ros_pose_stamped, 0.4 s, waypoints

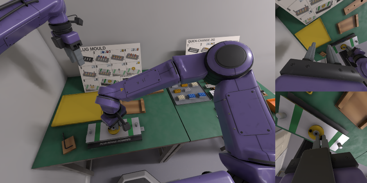R 372 43 99, 0 0 -100, 66 -75 0, 9. L 599 180 321, 0 0 -100, -65 -76 0, 38. Base. Camera 128 -13 597, 66 -11 -74, -17 -99 0
right_pose: {position: {x: 0.3721, y: 0.0429, z: 0.0987}, orientation: {x: -0.937, y: -0.350, z: -0.001, w: 0.001}}
right_gripper: {position: 0.0090}
left_pose: {position: {x: 0.5990, y: 0.1805, z: 0.3213}, orientation: {x: 0.938, y: -0.346, z: 0.003, w: 0.001}}
left_gripper: {position: 0.0376}
base: {forward: 0.0000, left: 0.0000, turn_left: 0.000}

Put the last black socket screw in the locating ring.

right_pose: {position: {x: 0.3724, y: 0.0431, z: 0.0886}, orientation: {x: -0.937, y: -0.350, z: -0.002, w: 0.001}}
right_gripper: {position: 0.0003}
left_pose: {position: {x: 0.5990, y: 0.1804, z: 0.3213}, orientation: {x: 0.938, y: -0.347, z: 0.003, w: 0.001}}
base: {forward: 0.0001, left: 0.0000, turn_left: 0.000}
